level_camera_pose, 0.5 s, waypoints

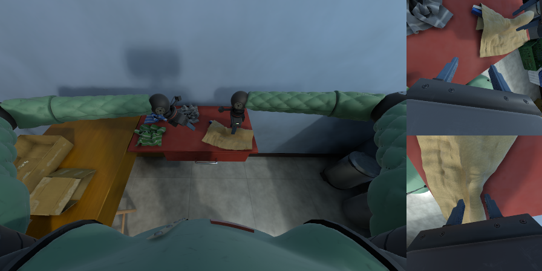R 176 614 528, 0 100 1, 3 -1 100, 46. L -83 550 493, 50 85 17, 71 -28 -65, 70. Base. Head 0 52. Camera 1433, 0 79 61, 100 0 0
R544653382500600501503499600046 L479637373550585517571472435070 B500500500 E500500

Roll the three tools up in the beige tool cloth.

R544635379501600501557499582046 E501500
